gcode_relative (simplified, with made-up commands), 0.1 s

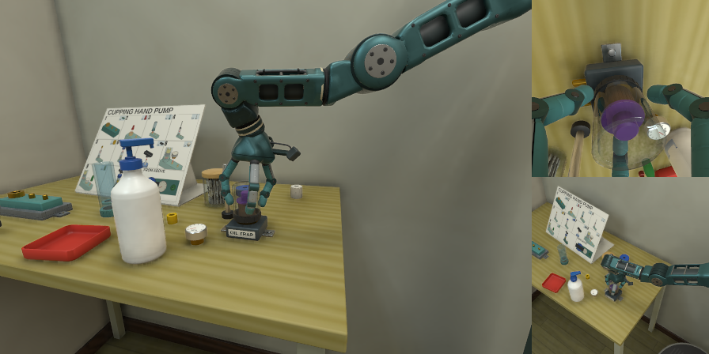R 594 167 72, 8 16 -98, 44 88 18, 67, tips 0 -42 153, 36 21 152, -36 21 152. Base. Camera 348 629 261, 38 -89 -24, -92 -39 -2

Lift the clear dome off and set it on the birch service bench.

G91 G1 X0.0 Y0.0 Z0.0 A0.0 B0.0 C0.0 S61.4
M100 (thumb) 0.0 3.4 0.8
M100 (index) -2.5 -1.3 0.3
M100 (middle) 2.1 -1.0 0.0
